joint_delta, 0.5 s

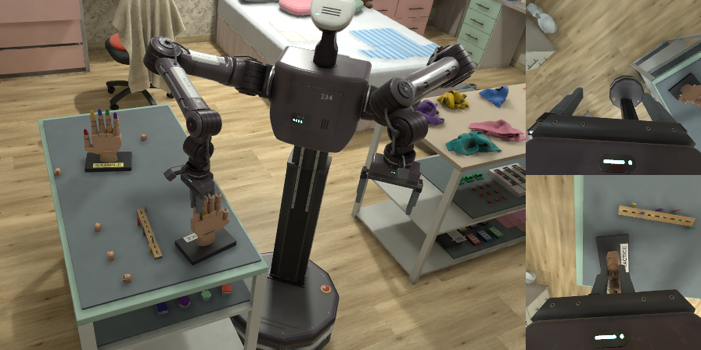R joints 122 53 -128 113 -72 12 2, 445 -263 1031, 0 0 -100, -60 -80 0, 19. L joints 147 24 -140 81 -83 52 127, 527 244 1266, 0 0 -100, 0 -100 0, 110. Torso joints 801. Base. Camera 1496 127 1978, -79 -15 -59, -26 96 10

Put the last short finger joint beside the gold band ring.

R499500500500500500500512 L499499500499500500499500 B500500500
